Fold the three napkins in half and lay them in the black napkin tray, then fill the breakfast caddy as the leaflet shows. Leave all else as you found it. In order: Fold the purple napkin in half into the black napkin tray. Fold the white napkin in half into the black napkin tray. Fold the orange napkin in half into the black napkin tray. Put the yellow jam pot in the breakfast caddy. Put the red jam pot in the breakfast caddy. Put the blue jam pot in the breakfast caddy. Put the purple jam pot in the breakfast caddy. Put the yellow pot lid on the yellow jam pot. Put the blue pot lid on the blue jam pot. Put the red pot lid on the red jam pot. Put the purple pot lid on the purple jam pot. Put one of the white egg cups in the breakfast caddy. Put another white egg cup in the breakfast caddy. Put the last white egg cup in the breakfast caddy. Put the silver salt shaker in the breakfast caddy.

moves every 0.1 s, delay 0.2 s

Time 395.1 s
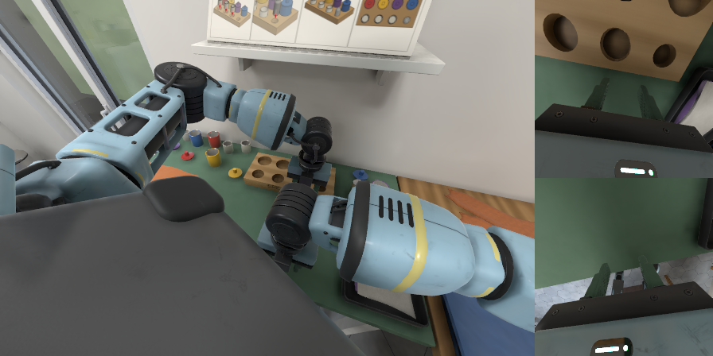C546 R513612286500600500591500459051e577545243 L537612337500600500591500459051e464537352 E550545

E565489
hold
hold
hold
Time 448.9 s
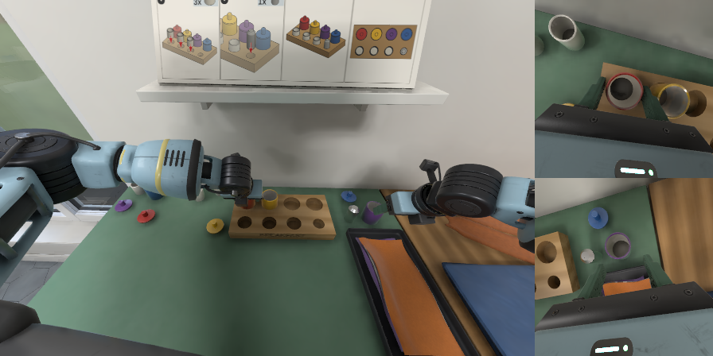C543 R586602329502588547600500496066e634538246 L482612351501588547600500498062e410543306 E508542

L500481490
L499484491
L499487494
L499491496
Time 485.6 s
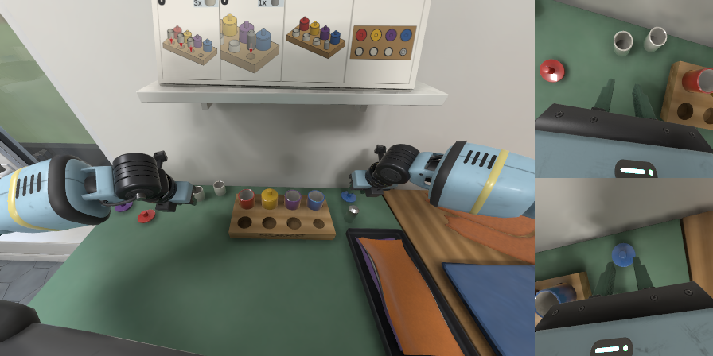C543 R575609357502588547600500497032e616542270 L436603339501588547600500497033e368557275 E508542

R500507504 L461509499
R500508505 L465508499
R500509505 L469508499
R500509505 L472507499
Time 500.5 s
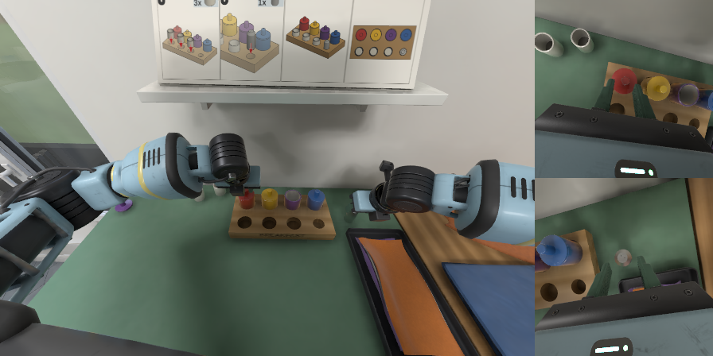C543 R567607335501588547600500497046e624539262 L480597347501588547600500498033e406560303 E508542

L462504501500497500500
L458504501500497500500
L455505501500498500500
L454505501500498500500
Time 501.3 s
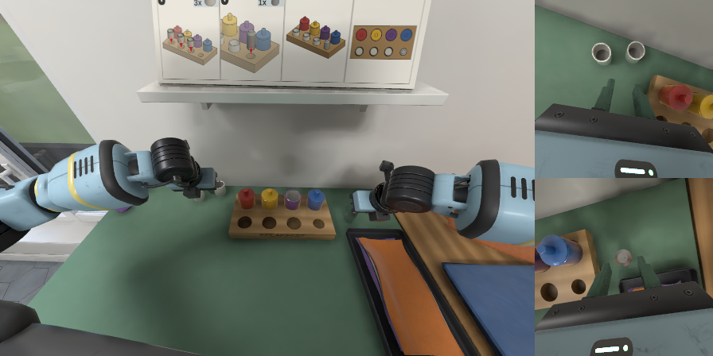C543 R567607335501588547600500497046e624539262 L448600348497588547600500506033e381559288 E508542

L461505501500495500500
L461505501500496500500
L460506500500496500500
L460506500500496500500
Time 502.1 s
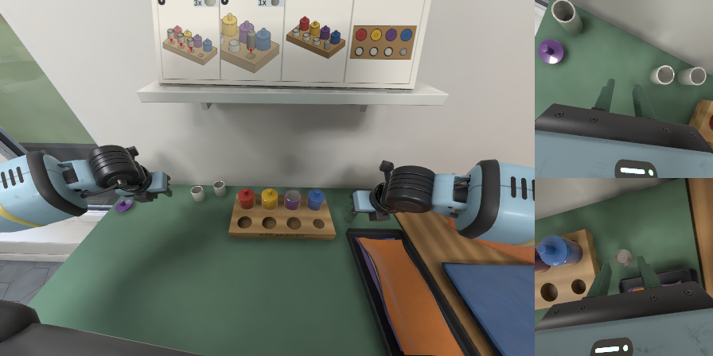C543 R567607335501588547600500497046e624539262 L413605348492588546598500518033e363555268 E508542

L464506500500495500500
L466506500500496500500
L467506500500497501500
L469506500500497501500
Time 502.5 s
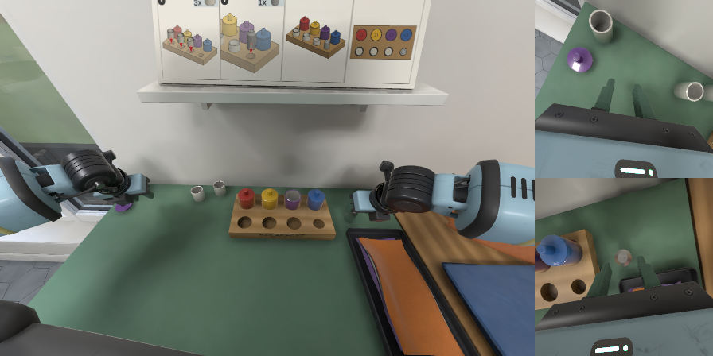C543 R567607335501588547600500497046e624539262 L396608348489588545597500525033e359553260 E508542

L471507500500498500500
L471507500500498500500
L473506500500498500500
L475506500500498500500
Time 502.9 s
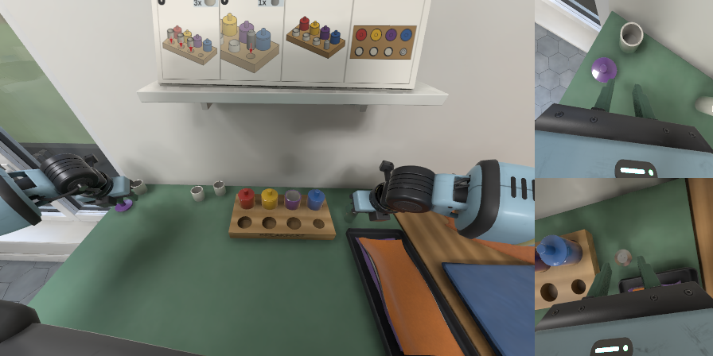C543 R567607335501588547600500497046e624539262 L382611348486588545596500529033e357551255 E508542

L485504500
L496501500500499500500
hold
hold
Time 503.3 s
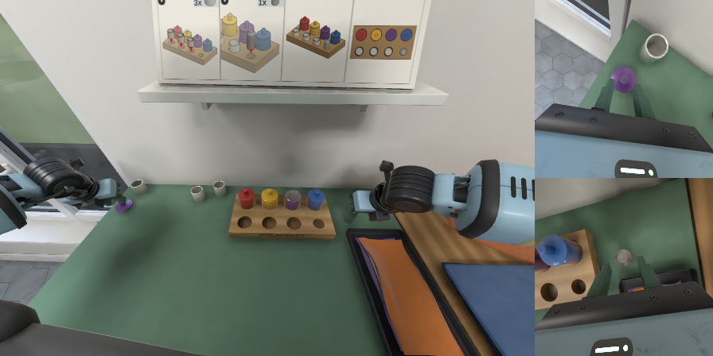C543 R567607335501588547600500497046e624539262 L373614349485588545595500531033e356550253 E508542

hold
L499504503
L499509505
L499511505
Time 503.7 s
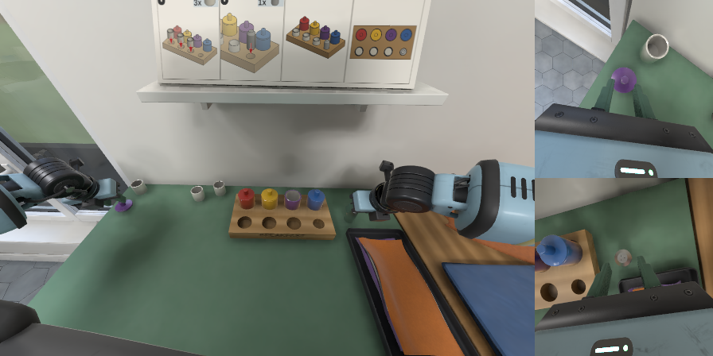C543 R567607335501588547600500497046e624539262 L373614349485588544595500532033e356551253 E508542

L499510505
L498510505
L499510505
L499506503e501498503
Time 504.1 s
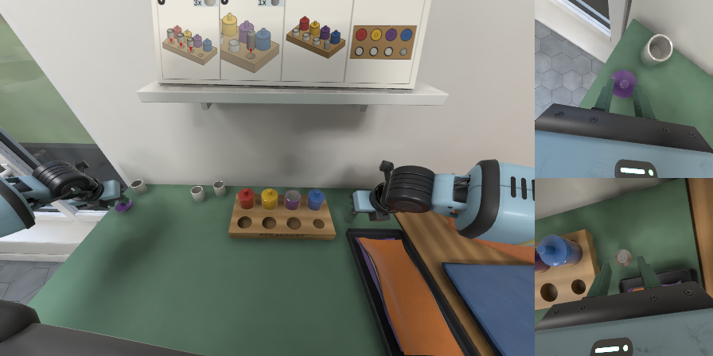C543 R567607335501588547600500497046e624539261 L372618351485588544595500532033e357552255 E508542

hold
hold
hold
L500500500500500500496
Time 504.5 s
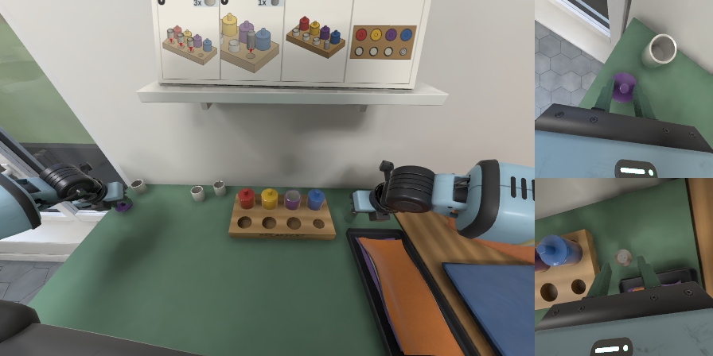C543 R567607335501588547600500497046e624539262 L372620352485588544595500532033e358553257 E508542

hold
L500500500500500500496
L500500500500500500496
hold
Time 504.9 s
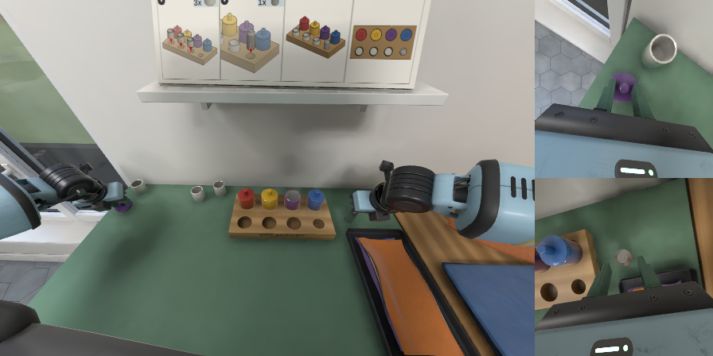C543 R567607335501588547600500497046e624539262 L372620352485588544595500532028e358553257 E508542

L500500500500500500496
hold
L500500500500500500496
hold
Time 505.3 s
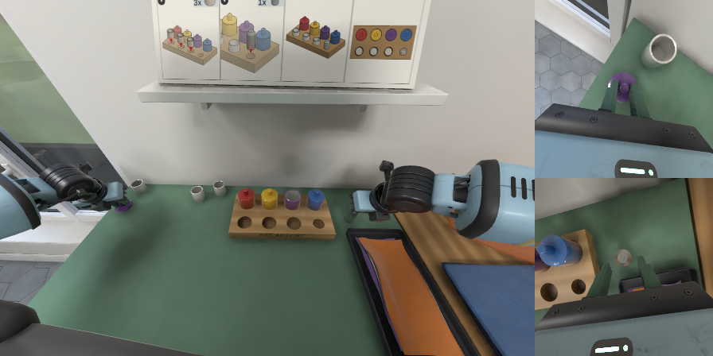C543 R567607335501588547600500497046e624539262 L372620352485588544595500532021e358553257 E508542

L500500500500500500496
hold
L500500500500500500496
hold
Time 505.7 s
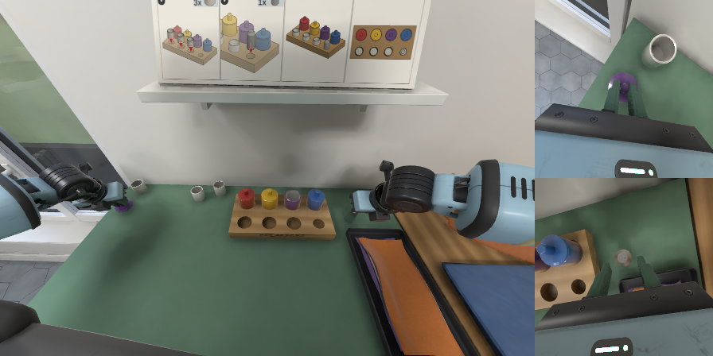C543 R567607335501588547600500497046e624539262 L372620352485588544595500532015e358553257 E508542

hold
L501492500
L501484500
L502481499
L504483499
L507485499500501500500
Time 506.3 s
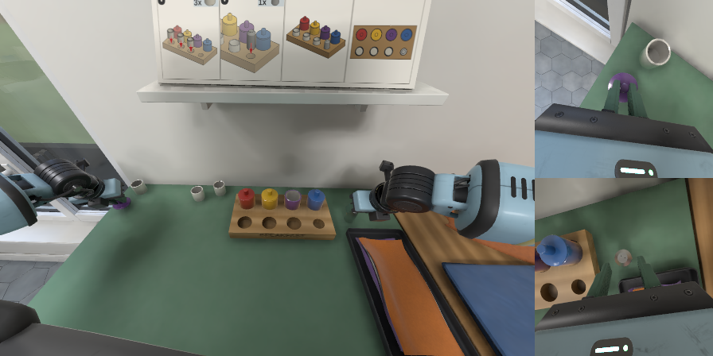C543 R567607335501588547600500497046e624539262 L372616352485588544595500532015e357552256 E508542

L512487498500502500500
L518489496500502500500
L525489496500502500500
L531490495500503500500
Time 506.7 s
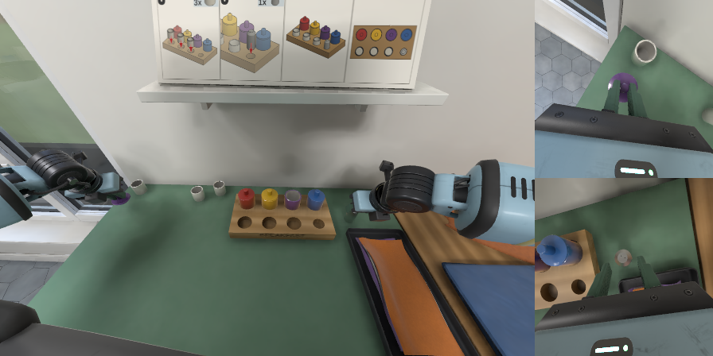C543 R567607335501588547600500497046e624539261 L376610351486588545595500530015e357550255 E508542

L535491494
L538492494500502500500
L541492494500503500500
L541493494
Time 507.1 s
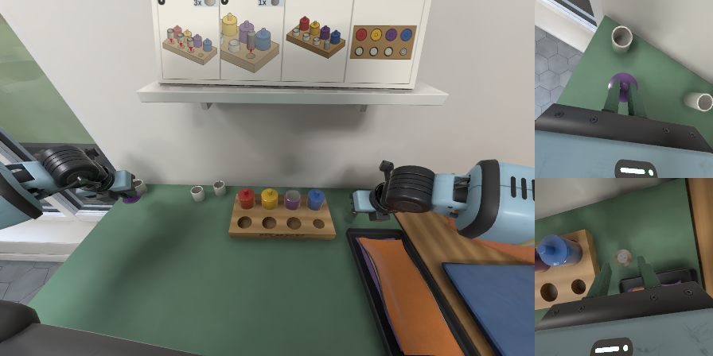C543 R567607335501588547600500497046e624539262 L390605349487588545596500527015e358551257 E508542

L540494494500502500500
L540495494500503500500
L541495494500504499500
L543495493499505499500e513503521
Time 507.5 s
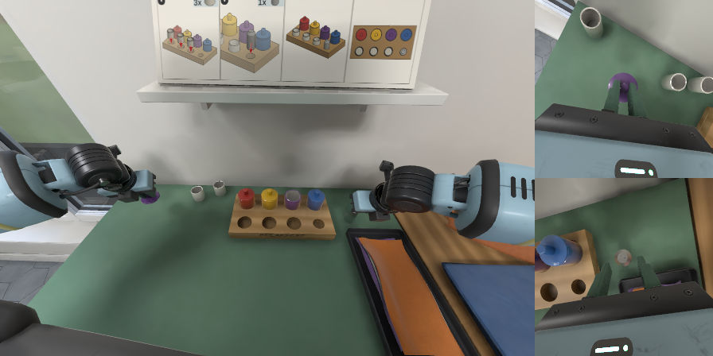C543 R567607335501588547600500497046e624539262 L408602346489588546597501523015e361553264 E508542

L546496493499505500500e516502525
L548496492500504500500e520506527
L549496492500504500500
L549496492500504500500
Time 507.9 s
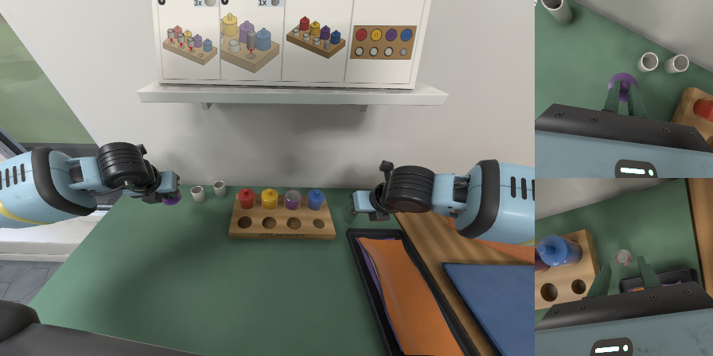C543 R567607335501588547600500497046e624539262 L428600343492588546599500516015e367555273 E508542

L551497492500504500500
L550498493500504500500
L549498494500505500500
L547498495500505500500
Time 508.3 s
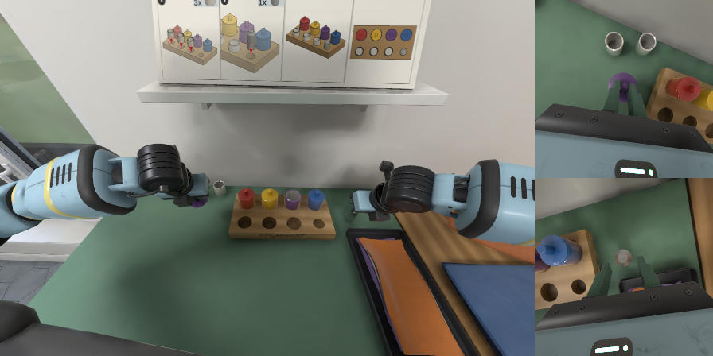C543 R567607335501588547600500497046e624539262 L450599339495588547599500511015e379559286 E508542

L546499497500504499500
L546500498500504499500
L546500499500504500500
L546499499500504500500
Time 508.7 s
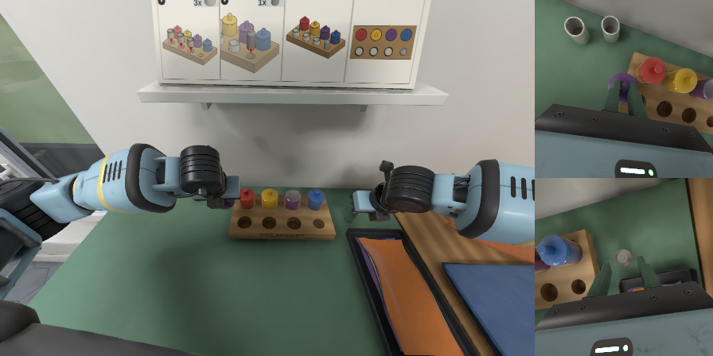C543 R567607335501588547600500497046e624539262 L471598337498588547600500504015e394561297 E508542

L547499499500504500500
L547500500500503500500
L545500500501503500500
L541500501501504499500
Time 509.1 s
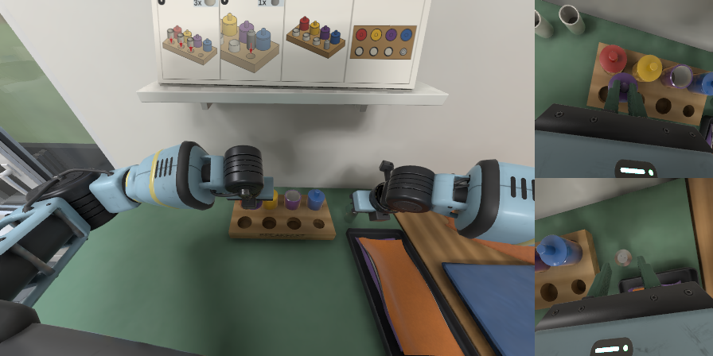C543 R567607335501588547600500497046e624539262 L491598337500588547600500498015e413562304 E508542

L536499501500504499500
L530500502500504500500
L525500503500504500500
L519500505
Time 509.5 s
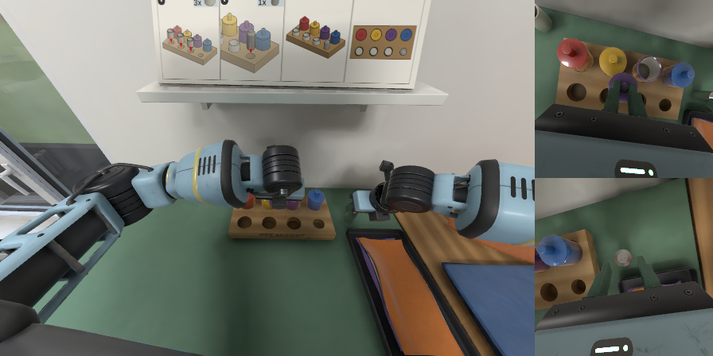C543 R567607335501588547600500497046e624539262 L508598338503588547600500493015e429561307 E508542

L514501508
L512502513
L510502517
L508503519
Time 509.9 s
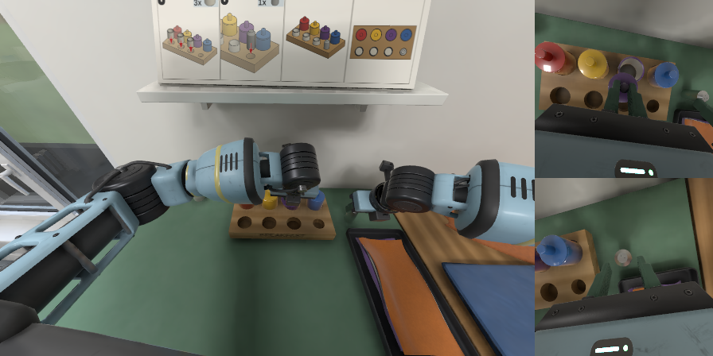C543 R567607335501588547600500497046e624539262 L516599341504589546600500490015e438561308 E508542

L505503519
L502502512
L500500504
hold
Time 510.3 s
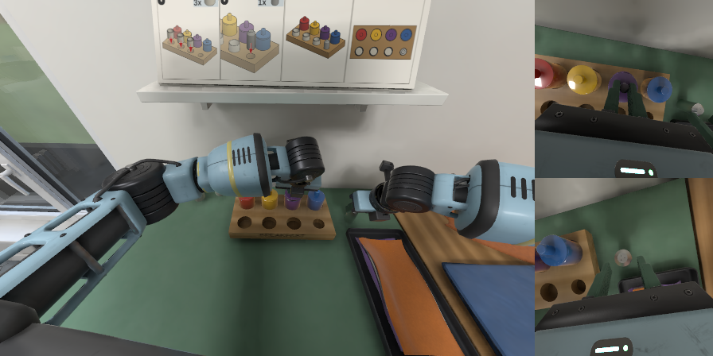C543 R567607335501588547600500497046e624539262 L520600349504589546600500490015e442560308 E508542

L500500500
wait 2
L500500501
L500501501
hold
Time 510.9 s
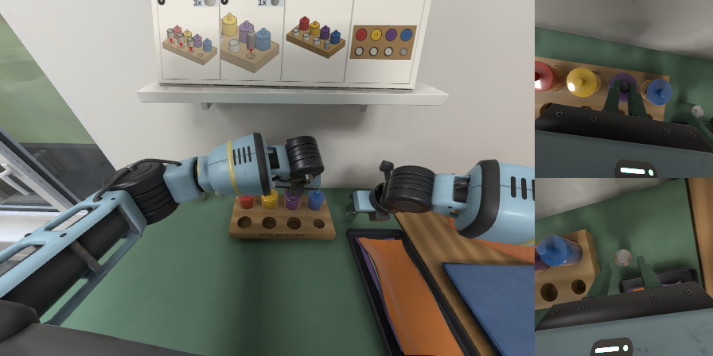C543 R567607335501588547600500497046e624539262 L520600349505588547600500490015e442560308 E508542

L500502500
L500503500
L500504500
L500504500
